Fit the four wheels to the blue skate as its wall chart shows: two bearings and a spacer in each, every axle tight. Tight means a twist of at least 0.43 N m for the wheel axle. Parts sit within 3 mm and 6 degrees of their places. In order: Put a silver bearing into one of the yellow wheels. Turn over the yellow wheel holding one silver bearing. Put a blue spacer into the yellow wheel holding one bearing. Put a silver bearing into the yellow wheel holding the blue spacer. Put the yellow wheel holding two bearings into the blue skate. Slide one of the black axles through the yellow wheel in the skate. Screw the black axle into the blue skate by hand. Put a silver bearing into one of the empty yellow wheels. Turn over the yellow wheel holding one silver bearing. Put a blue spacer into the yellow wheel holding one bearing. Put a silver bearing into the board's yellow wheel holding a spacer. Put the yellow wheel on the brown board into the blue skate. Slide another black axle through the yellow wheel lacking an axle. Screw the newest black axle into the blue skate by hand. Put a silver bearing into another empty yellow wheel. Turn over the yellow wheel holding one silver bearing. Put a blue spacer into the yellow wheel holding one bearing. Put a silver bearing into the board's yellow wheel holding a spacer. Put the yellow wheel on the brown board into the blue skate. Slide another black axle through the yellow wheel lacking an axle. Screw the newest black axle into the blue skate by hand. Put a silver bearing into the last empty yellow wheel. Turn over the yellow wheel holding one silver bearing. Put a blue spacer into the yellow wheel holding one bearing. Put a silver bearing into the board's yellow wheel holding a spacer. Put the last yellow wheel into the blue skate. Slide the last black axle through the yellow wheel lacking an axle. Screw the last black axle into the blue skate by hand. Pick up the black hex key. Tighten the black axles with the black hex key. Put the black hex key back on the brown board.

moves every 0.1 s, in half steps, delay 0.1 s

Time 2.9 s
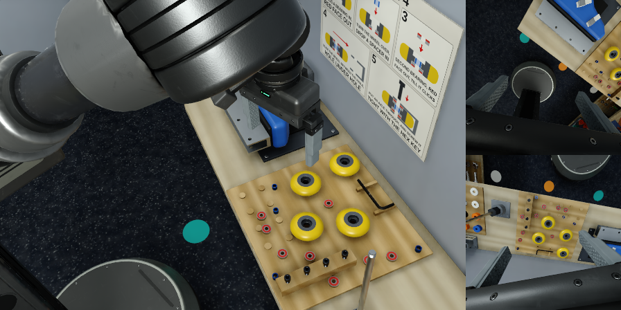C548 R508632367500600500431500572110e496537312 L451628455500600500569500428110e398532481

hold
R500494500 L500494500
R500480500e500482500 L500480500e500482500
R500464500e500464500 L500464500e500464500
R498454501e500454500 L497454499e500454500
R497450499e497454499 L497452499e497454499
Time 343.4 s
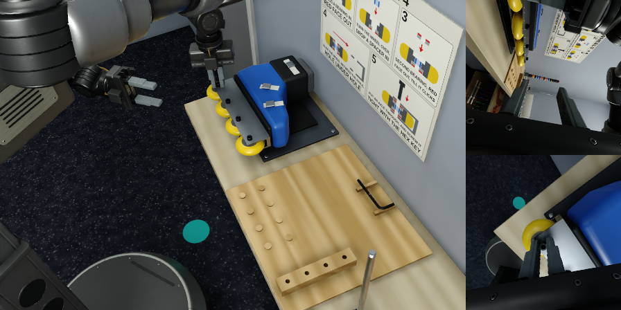C548 R471700490500600500599500484012e488599441 L435684467591500459500400500046e315658476

R500500500500618500500
R500500500500616500500
R500500500500618500500
R500500500500618500500
R500500500500618500500
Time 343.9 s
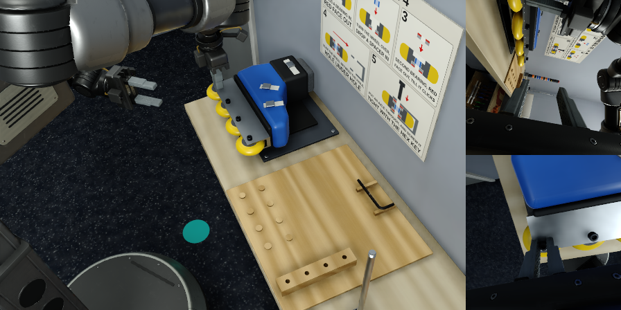C548 R471700490500600499529500404012e488607438 L435684467591500459500400500046e315658476

R500500500500620500500e499510494
R500500500500618500500e500498500
R500500500500616500500e500500500
R500500500500616500500e502502499
R500500500500620500500e501498502
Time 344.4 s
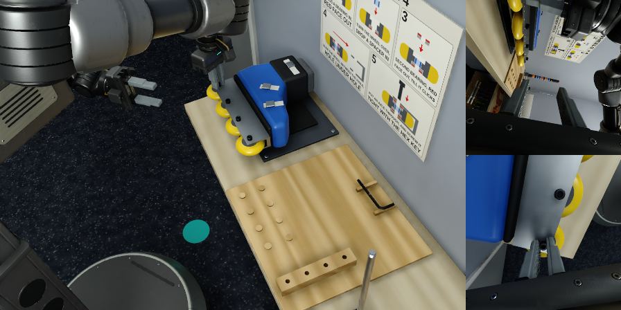C548 R471700490500600500427500432012e487610437 L435684467591500459500400500046e315658476

R500500500500618500500e500500500
R500500500500618500500e501502497
R500500500500618500500e500502500
R500500500500618500500
R500500500500610500500e497512497
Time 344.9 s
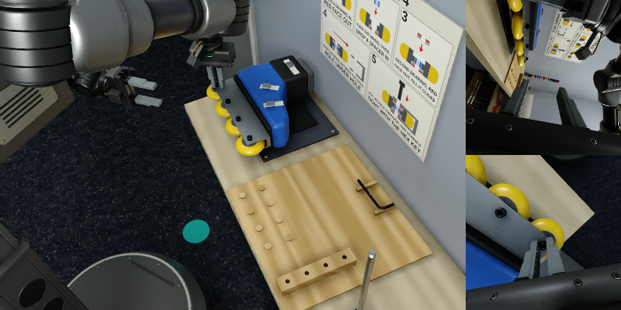C548 R471700490500600500407500537012e488610437 L435684467591500459500400500046e315658476

R500500500500568500500
hold
R500500500500504500500
hold
hold
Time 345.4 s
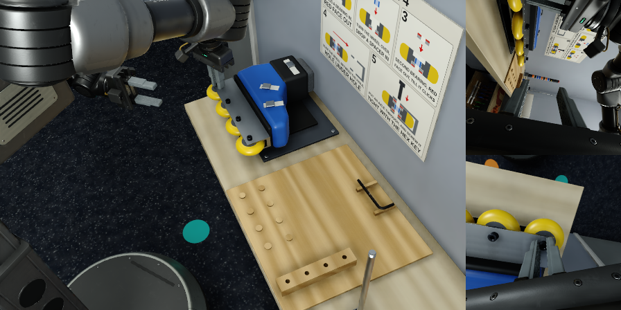C548 R471700490500600500430500571012e487612436 L435684467591500459500400500046e315658476

R500500500500500500514
R500500500500500500509
hold
hold
R500500500500490500500
R500500500500450500500
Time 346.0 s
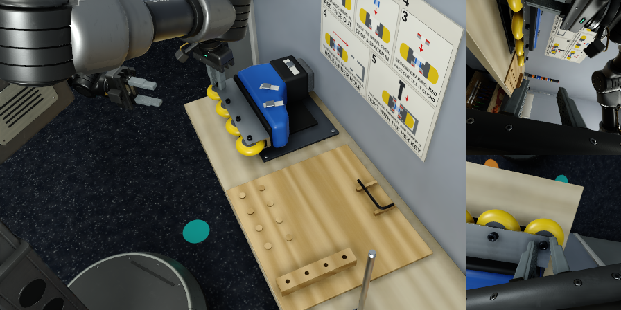C548 R471701490500600500429500571021e487612436 L435684467591500459500400500046e315658476

R500498500500406500500
R498498501500386500500
R500500500500382500500
R500500500500382500500
R499500498500384500500e503470512
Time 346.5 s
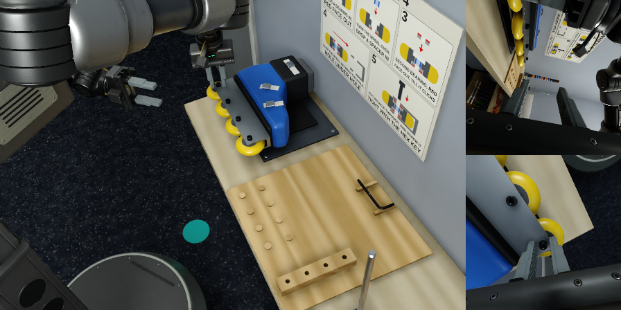C548 R471701490500600500401500486021e488607438 L435684467591500459500400500046e315658476

R500498500500382500500
R500498500500382500500
R500498500500382500500
R500498500500382500500
R500498500500384500500e495466513
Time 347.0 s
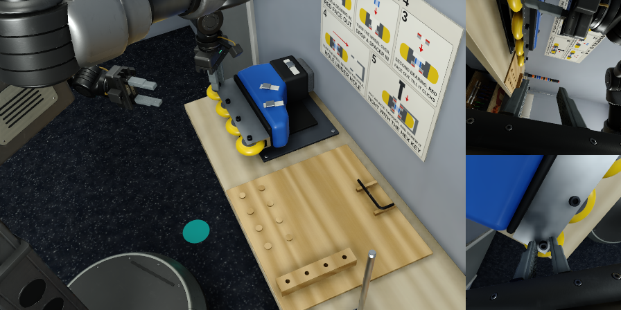C548 R471700490500600500469500405021e488600441 L435684467591500459500400500046e315658476

R499500498500382500500
R500500500500382500500
R500500500500382500500
R500498500500384500500e494480507
R500498500501382502500e502492499
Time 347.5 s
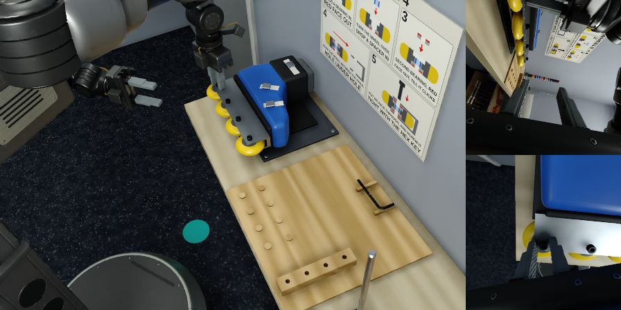C548 R471700490500600500572499430021e486592445 L435684467591500459500400500046e315658476

R500500500501382502500e502500499
R500500500500382500500e501502497
R500500500500380500500e498498501
R500500500500380500500e500500500
R498498501500382500500e500502500
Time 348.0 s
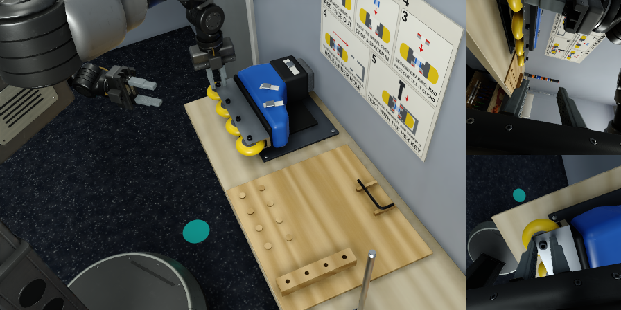C548 R471700490500600500594500534021e485591445 L435684467591500459500400500046e315658476

R500500500500390500487
R500500500501432502500e499494503
R500498500500476500500
R502500499500496500500
hold
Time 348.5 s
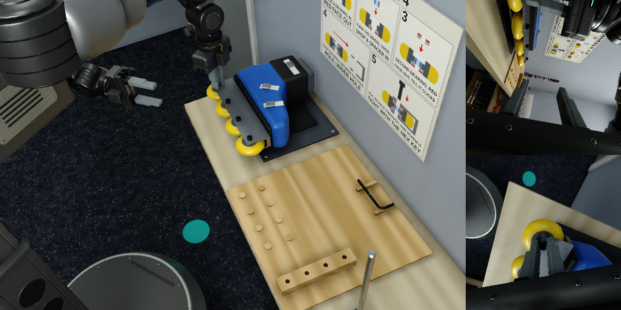C548 R471700490500600500555500584012e485590445 L435684467591500459500400500046e315658476

hold
R500500500500508500495
R500500500500550500500
R500500500500596500500
R500500500500614500500
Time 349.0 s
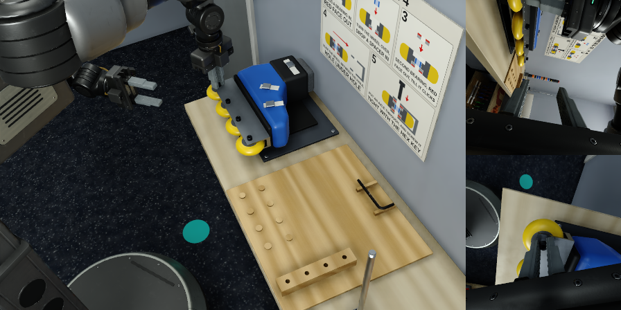C548 R471700490500600500574500567012e486592445 L435684467591500459500400500046e315658476

R500500500500618500500
R500500500500618500500
R500500500500616500500
R500500500500618500500
R500500500500620500500
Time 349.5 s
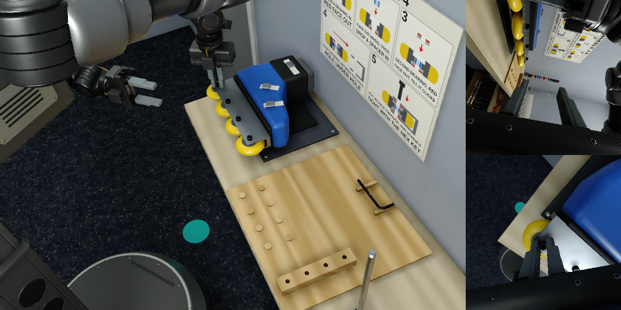C548 R471700490500600500593500463012e488600441 L435684467591500459500400500046e315658476

R500500500500618500500
R500500500500618500500
R498500501500618500500
R498500501500616500500
R498500501500618500500e498514495
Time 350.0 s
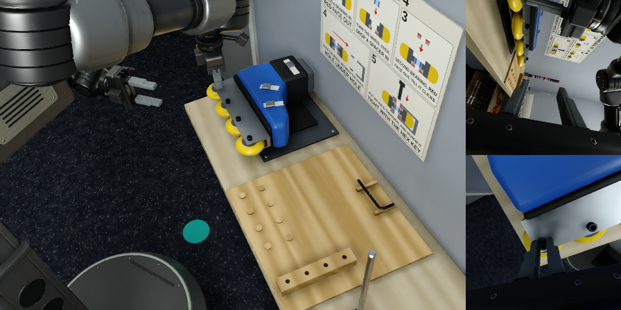C548 R471700490500600500507500400012e488608437 L435684467591500459500400500046e315658476

R498500501500618500500e499504498
R498500501500616500500e500500500
R498500501500618500500e500498500
R498500501500618500500e498500501
R498500501500620500500e498500501
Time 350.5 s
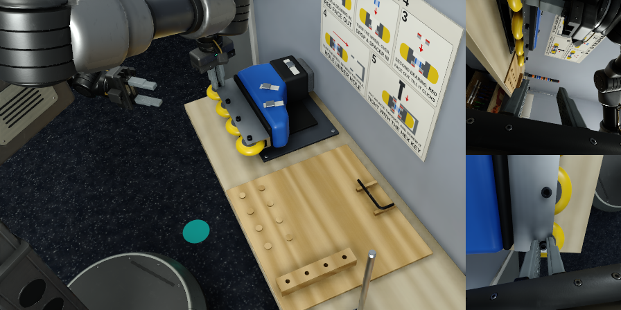C548 R471700490500600500414500450012e488610437 L435684467591500459500400500046e315658476

R498500501500620500500e499502498
R499500503500616500500e500502496
R501500502500618500500e501500497
R501500502502610499500
R501500502502568499500
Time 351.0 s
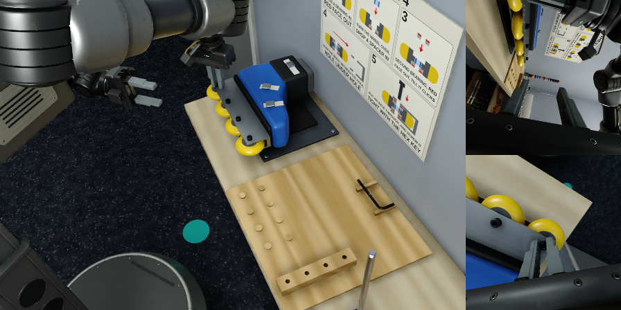C548 R471700490500600500417500556012e487610437 L435684467591500459500400500046e315658476

hold
R501500502500504500500
hold
hold
R501500502500498500514
R501500502500490500509
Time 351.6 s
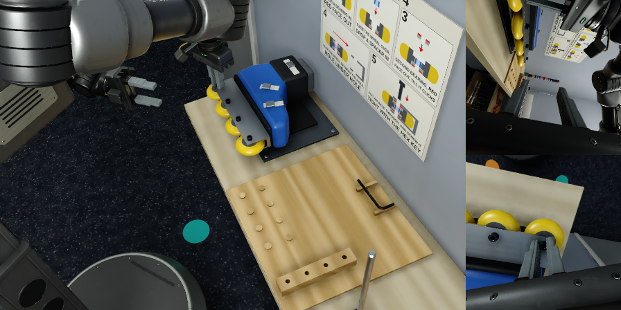C548 R471700490500600500430500571012e487612436 L435684467591500459500400500046e315658476

R501500502502450499500
R500500500500406500500e507476506
R499500498500386500500
R499498498500380500500
R502500499500380500500
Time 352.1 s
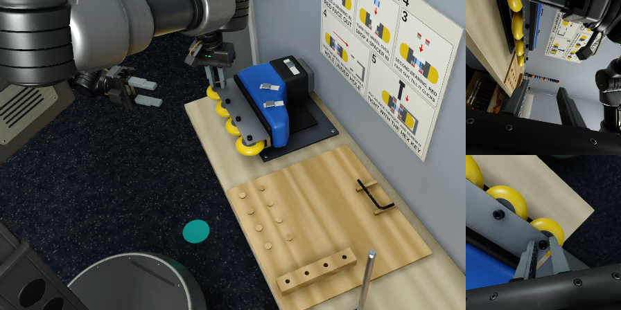C548 R471700490500600500402500520021e488608438 L435684467591500459500400500046e315658476

R500498500500382500500e501470513
R500500500500382500500
R500498500500382500500
R498498501500382500500
R498500501500382500500e492468517
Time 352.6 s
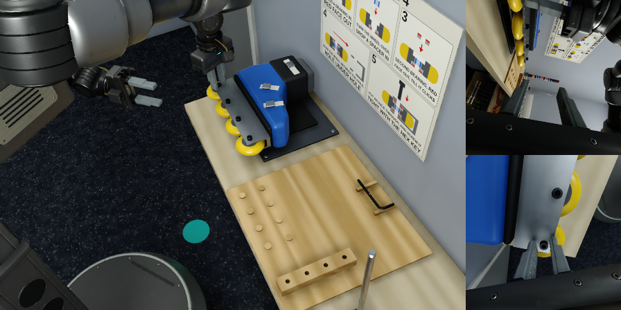C548 R471700490500600500440500420021e488601440 L435684467591500459500400500046e315658476

R500500500500382500500
R502498499500384500500
R500498500500382500500
R500500500500382500500
R500500500500384500500e497490503
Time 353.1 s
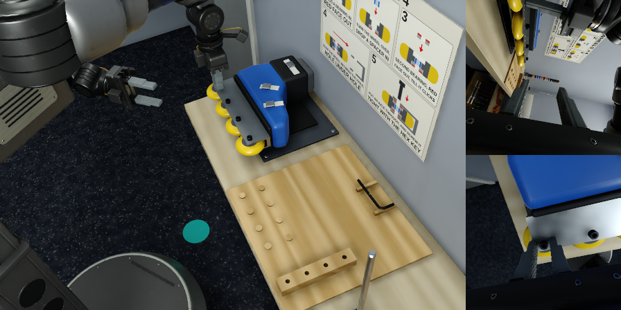C548 R471700490500600500546500411021e486593444 L435684467591500459500400500046e315658476

R499500498500384500500e502502499
R501500497500382500500e502500499
R500498500500382500500e500498500
R498498501500380500500e500500500
R498500501500380500500e501500497
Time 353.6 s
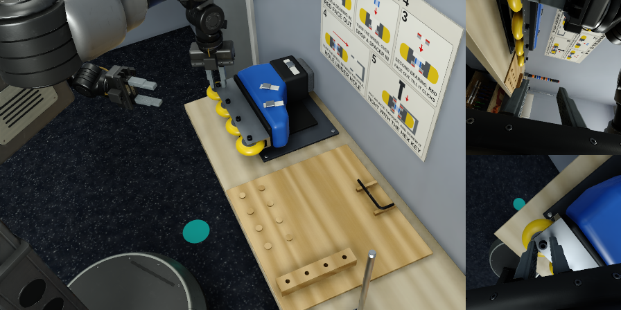C548 R471700490500600500600500501021e485591445 L435684467591500459500400500046e315658476

R501500502500380500500e501500497
R500500500500390500487e500500500
R500500500500434500500
R500498500500476500500
hold
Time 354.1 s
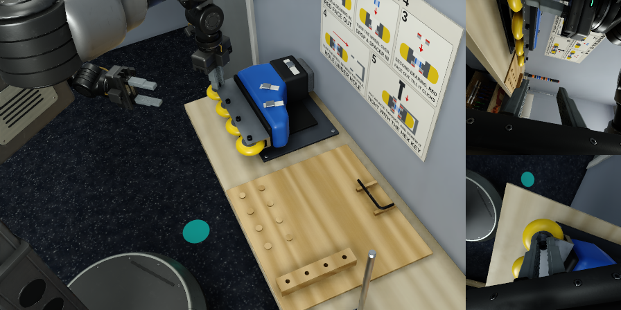C548 R471700490500600500556500583013e485591445 L435684467591500459500400500046e315658476

R500498500500508500500
R500498500500550500500
R500498500500594500500
R500498500501614502500
R500498500501618502500
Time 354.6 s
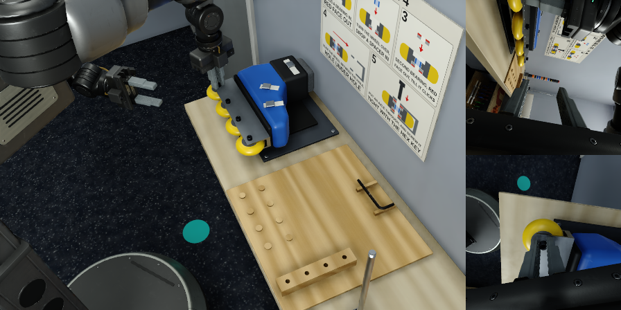C548 R471700490501600500581500558012e486593444 L435684467591500459500400500046e315658476

R500498500500618500500
R500498500500618500500
R500498500500618500500
R500500500500618500500
R500500500500618500500
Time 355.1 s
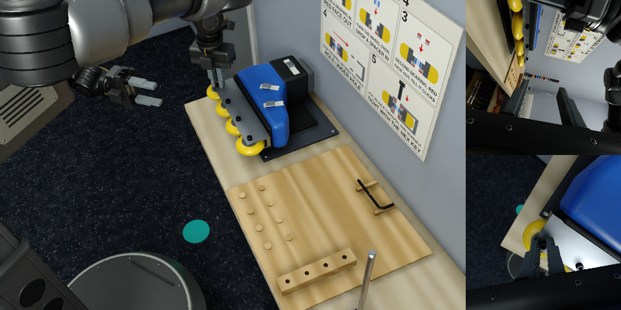C548 R471700490500600500588500453012e488602440 L435684467591500459500400500046e315658476

R500500500500616500500
R500500500500616500500
R498500501500618500500
R498500501500620500500e497512497
R498500501500616500500e498500501
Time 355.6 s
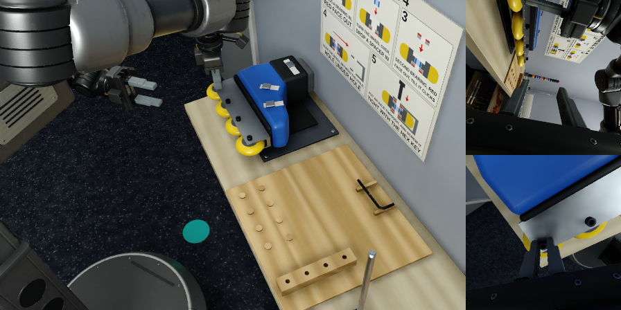C548 R471700490500600500496500400012e488609437 L435684467591500459500400500046e315658476

R498500501500616500500e498502501
R498500501500618500500e500502500
R498500501500618500500e500500500
R500500500500616500500e499502498
R500500500500618500500e500500500
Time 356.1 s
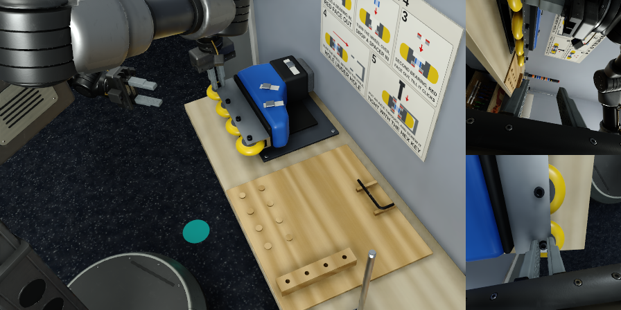C548 R471700490500600500408500460012e487610437 L435684467591500459500400500046e315658476

R500500500500618500500e502498499
R501500502500618500500
R500500500500610500500e498510495
R499500498500568500500
R498500501500524500492
